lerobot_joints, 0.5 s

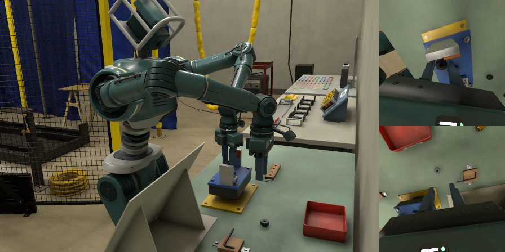R joints 109 29 -122 82 -70 70 -134, 533 -172 1008, 1 0 -100, 0 -100 0, 37. L joints 110 13 -127 113 97 -54 152, 358 41 940, 0 0 -100, 87 -49 0, 32. Torso joints 455. Base. Camera 755 -1128 1434, -41 87 -27, 91 42 -3
{"right_j1.pos": 108.8, "right_j2.pos": 28.6, "right_j3.pos": -122.4, "right_j4.pos": 82.4, "right_j5.pos": -69.7, "right_j6.pos": 70.1, "right_j7.pos": -134.1, "right_grip.pos": 33, "left_j1.pos": 109.8, "left_j2.pos": 13.4, "left_j3.pos": -126.7, "left_j4.pos": 113.1, "left_j5.pos": 97.4, "left_j6.pos": -53.8, "left_j7.pos": 151.9, "left_grip.pos": 29, "t1.pos": 455.3, "forward.pos": 0.0, "left.pos": 0.0, "turn_left.pos": 0.0}

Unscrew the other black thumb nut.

{"right_j1.pos": 108.7, "right_j2.pos": 28.5, "right_j3.pos": -122.5, "right_j4.pos": 82.4, "right_j5.pos": -69.7, "right_j6.pos": 70.0, "right_j7.pos": -134.1, "right_grip.pos": 33, "left_j1.pos": 108.7, "left_j2.pos": 13.9, "left_j3.pos": -125.6, "left_j4.pos": 112.8, "left_j5.pos": 96.9, "left_j6.pos": -55.4, "left_j7.pos": 127.1, "left_grip.pos": 29, "t1.pos": 456.1, "forward.pos": 0.0, "left.pos": 0.0, "turn_left.pos": 0.0}
